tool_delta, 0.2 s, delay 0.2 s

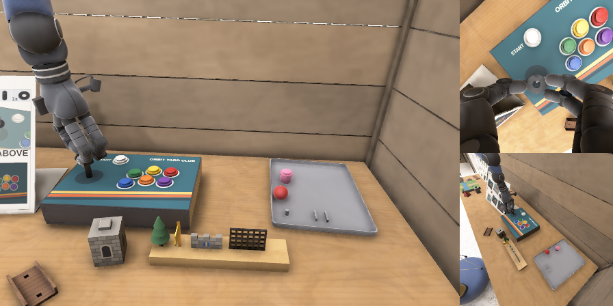R -312 332 595, 8 99 10, 75 0 -66, 30, tips 0 -28 158, 15 24 160, -15 24 160. Base. Camera 443, 1 47 88, 100 -3 0

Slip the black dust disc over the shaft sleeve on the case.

R499501502500510500485t500504498i500497499m500497499 B500500500
